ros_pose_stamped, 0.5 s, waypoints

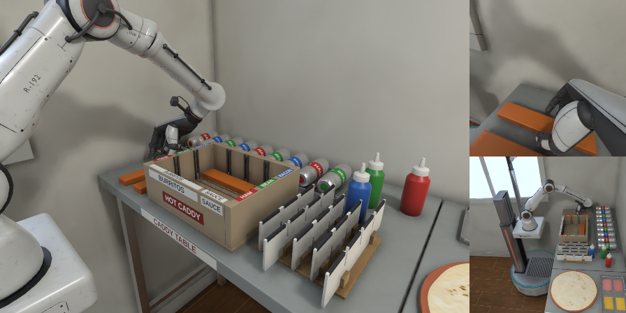R 533 241 915, -43 0 -90, 0 100 0, 32, tips 22 30 177, 22 103 178, 8 62 106, -14 57 94, -30 56 85. Base. Camera 96 -541 1263, 67 64 -36, 69 -73 -1
pose: {position: {x: 0.5333, y: 0.2405, z: 0.9147}, orientation: {x: 0.002, y: -0.976, z: -0.002, w: 0.220}}
gripper: {position: 0.0317}
thumb: {thumb_x: 0.0215, thumb_y: 0.0296, thumb_z: 0.1765}
index: {index_x: 0.0219, index_y: 0.1033, index_z: 0.1782}
middle: {middle_x: 0.0084, middle_y: 0.0620, middle_z: 0.1057}
ring: {ring_x: -0.0141, ring_y: 0.0571, ring_z: 0.0937}
little: {little_x: -0.0304, little_y: 0.0555, little_z: 0.0849}
base: {forward: 0.0000, left: 0.0000, turn_left: 0.000}

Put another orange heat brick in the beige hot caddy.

pose: {position: {x: 0.5327, y: 0.2402, z: 0.9014}, orientation: {x: 0.002, y: -0.976, z: -0.001, w: 0.216}}
gripper: {position: 0.0252}
thumb: {thumb_x: 0.0208, thumb_y: 0.0335, thumb_z: 0.1767}
index: {index_x: 0.0209, index_y: 0.0981, index_z: 0.1783}
middle: {middle_x: 0.0083, middle_y: 0.0620, middle_z: 0.1058}
ring: {ring_x: -0.0141, ring_y: 0.0571, ring_z: 0.0942}
little: {little_x: -0.0299, little_y: 0.0553, little_z: 0.0855}
base: {forward: -0.0001, left: -0.0001, turn_left: 0.000}
